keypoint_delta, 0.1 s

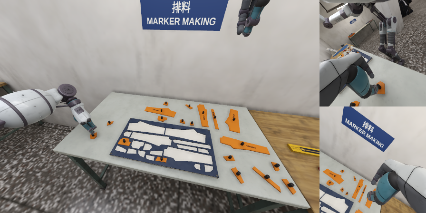R 263 24 415, 0 100 0, 20 0 98, 13, tips 21 34 153, 23 82 155, 8 54 93. L -429 541 433, 8 100 -4, -81 9 58, 13, tips 21 -35 153, 23 -82 155, 9 -55 93. Base. Camera 604, 0 63 78, 100 0 0

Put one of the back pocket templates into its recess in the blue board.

R500500500502500504500500495t500500500i500499499m500501501 L498506501501500497493501502t500500500i499500500m500500500 B500500500
